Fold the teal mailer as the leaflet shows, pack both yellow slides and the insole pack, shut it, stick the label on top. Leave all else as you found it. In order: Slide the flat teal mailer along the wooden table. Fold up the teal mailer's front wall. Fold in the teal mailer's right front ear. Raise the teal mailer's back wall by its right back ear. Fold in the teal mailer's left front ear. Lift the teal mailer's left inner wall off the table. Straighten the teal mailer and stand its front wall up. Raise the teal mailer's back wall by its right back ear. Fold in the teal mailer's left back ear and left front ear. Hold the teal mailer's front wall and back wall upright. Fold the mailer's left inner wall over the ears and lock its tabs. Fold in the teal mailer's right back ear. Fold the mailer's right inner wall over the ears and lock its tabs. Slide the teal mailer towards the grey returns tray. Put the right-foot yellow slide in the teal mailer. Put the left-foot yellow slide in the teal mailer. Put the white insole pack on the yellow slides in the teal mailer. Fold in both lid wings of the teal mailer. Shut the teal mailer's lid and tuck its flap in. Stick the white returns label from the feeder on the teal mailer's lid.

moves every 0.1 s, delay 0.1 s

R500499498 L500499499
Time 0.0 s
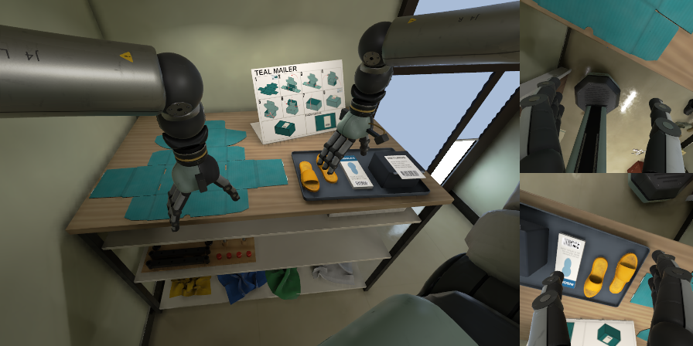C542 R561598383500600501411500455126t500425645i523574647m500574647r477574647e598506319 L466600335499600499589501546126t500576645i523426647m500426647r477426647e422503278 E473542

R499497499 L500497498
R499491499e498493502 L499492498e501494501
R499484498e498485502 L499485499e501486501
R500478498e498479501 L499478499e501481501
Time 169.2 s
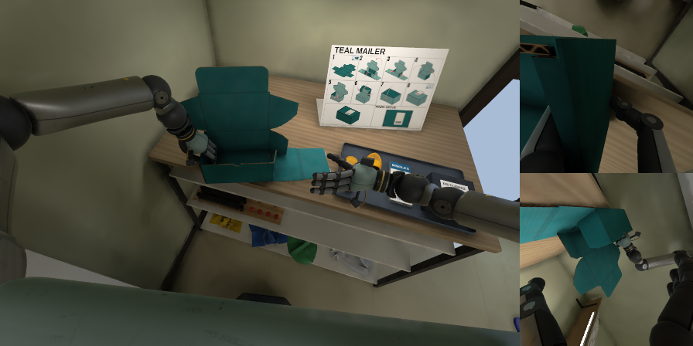C555 R544628352411517541455462419126t500404630i523595633m500595633r477596633e638570265 L450656376521598508402521498004t500512643i523489645m500490645r477490645e392557317 E506554

B497507492
L498499498500498499500 B498507493
B498506494
B498504495
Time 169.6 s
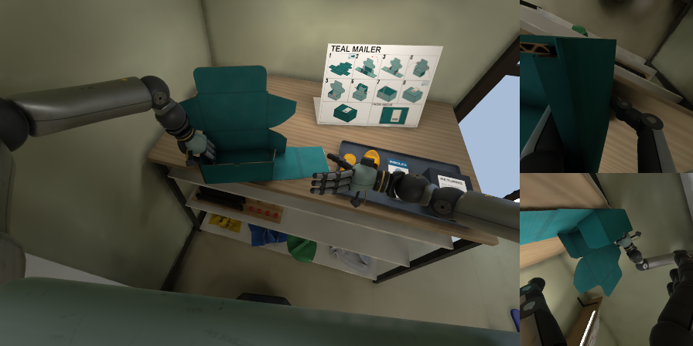C555 R544628352411517541455462419126t500404630i523595633m500595633r477596633e638570264 L449655376521598508402521495004t500512643i523490645m500490645r477490645e391557317 E506554

Lt500486494 B499503496
L500499498500499500500 B500503497
hold
hold
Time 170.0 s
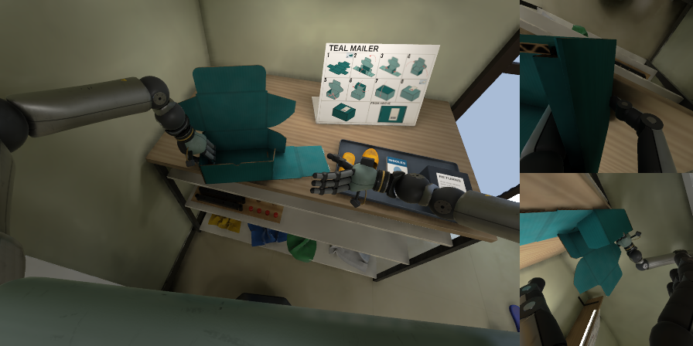C555 R544628352411517541455462419126t500404630i523595633m500595633r477596633e637570264 L449656376520598508402521494004t500512643i523490645m500490645r477490645e391557317 E506554

hold
hold
R495500498502497491500 L498498505500507502500
R489502498505495483500 L495498511500514504500
R487502499506494480500 L495498515500517504500
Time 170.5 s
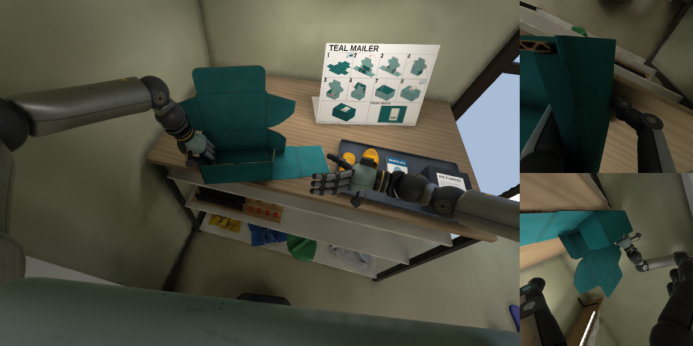C555 R543629352411521540455465418126t500404630i523595633m500595633r477596633e637568265 L449656377519598507402520498004t500512643i523489645m500490645r477491645e392557318 E506554

R487503498505494479500 L494499514500517502500
R487502497505494479500 L495498514501518501500
R486502497505493479500 L495498512501518500500
R486503498505493479500 L497499511501516500500
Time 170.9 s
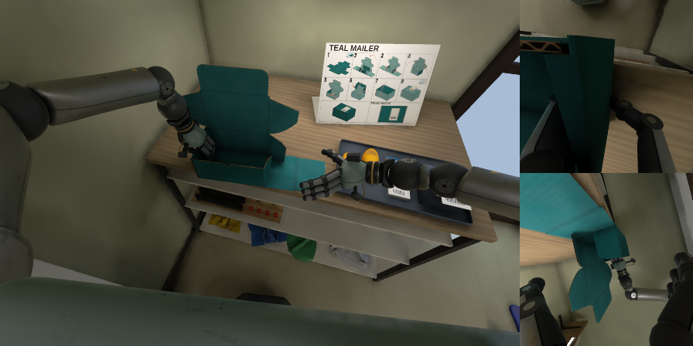C555 R538631352418544536455486412126t500404630i523595633m500595633r477596633e637562269 L446656383517599503404516523004t500512643i523489645m500490645r477491645e399555322 E506554

R486504499505494479500 L498501510500513500500
R485506500505495481500e486487528 L500502506500508500500
R482510502504495484500 L500503501
R475520507502497491500
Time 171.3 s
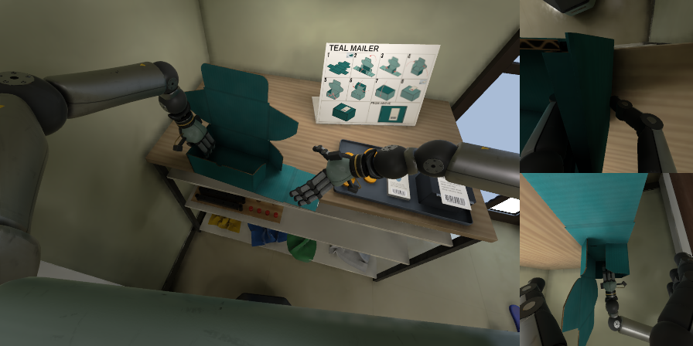C555 R532633351431564533462506408126t500404630i523595633m500595633r477596633e633557278 L446656388517598499410516541004t500512643i523489645m500490645r477491644e405555325 E506554

R471527511
R481520508
R494506503
hold
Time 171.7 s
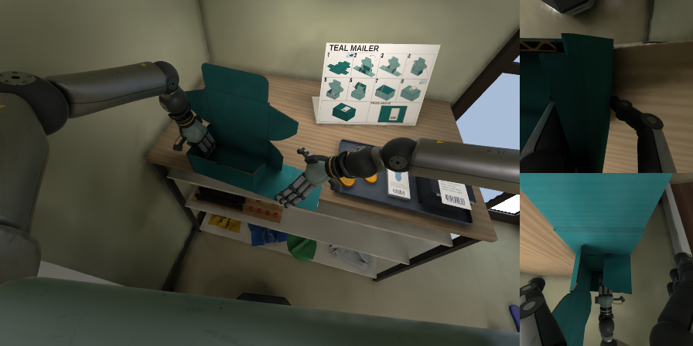C555 R522642355435569532465511407126t500404630i523595633m500595633r477596633e624560290 L446656388517598500411516542004t500512643i523489645m500490645r477491644e406555325 E506554

hold
hold
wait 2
R500500500
hold
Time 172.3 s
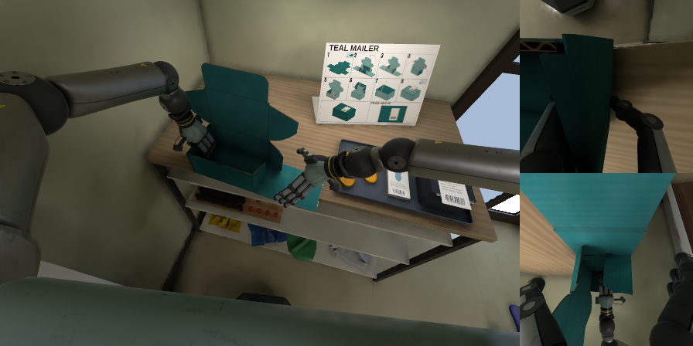C555 R522642355435569532465511407126t500404630i523595633m500595633r477596633e624560290 L446656388517598500411516542004t500512643i523489645m500490645r477491644e406555325 E506554

hold
R500499499
hold
L499504498
L499506498
Lt500487495i500511495
L499507498
